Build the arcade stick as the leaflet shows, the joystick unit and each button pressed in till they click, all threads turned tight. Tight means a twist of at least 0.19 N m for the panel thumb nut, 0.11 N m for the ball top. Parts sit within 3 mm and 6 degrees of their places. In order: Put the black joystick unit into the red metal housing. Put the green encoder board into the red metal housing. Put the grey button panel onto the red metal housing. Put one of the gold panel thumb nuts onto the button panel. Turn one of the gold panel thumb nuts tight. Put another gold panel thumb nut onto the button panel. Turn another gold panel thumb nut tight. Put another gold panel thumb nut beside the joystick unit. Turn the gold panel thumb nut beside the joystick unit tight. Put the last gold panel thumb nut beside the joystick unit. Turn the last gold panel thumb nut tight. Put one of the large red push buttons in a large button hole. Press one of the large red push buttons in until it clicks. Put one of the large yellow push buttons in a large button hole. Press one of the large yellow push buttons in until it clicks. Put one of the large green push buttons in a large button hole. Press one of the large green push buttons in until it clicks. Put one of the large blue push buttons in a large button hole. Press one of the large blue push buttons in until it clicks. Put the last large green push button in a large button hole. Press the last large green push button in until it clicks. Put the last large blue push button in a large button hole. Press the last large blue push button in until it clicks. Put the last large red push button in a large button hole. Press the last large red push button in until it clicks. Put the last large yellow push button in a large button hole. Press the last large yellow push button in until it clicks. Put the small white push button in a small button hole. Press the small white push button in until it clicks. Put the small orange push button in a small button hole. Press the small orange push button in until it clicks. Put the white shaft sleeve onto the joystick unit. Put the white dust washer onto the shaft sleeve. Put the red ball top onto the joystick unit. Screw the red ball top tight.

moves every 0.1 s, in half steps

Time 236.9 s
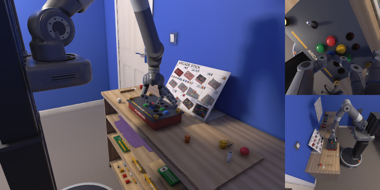C521 R514592458500600500599500487003t500484675i530620661m500510677r470620661e475433451

Ri500492506r500492506
Ri500492506m500485494r500492506
Rt500509497i500492506r500492506
R500514500i500492505m500486494r500492505
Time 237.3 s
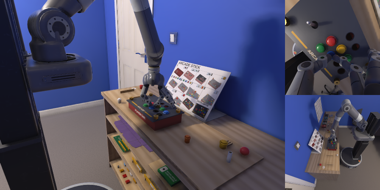C521 R514592458500600500599500488002t500485675i530610668m500510677r470611668e475433451

R500506500i500492505r500492505
R499494503t500508497i500495503m500487494r500495503
R496472516502502499500t500501499i500503498m500495497r500503498
R494450536502504499500t500489500i500513491m500511500r500513491
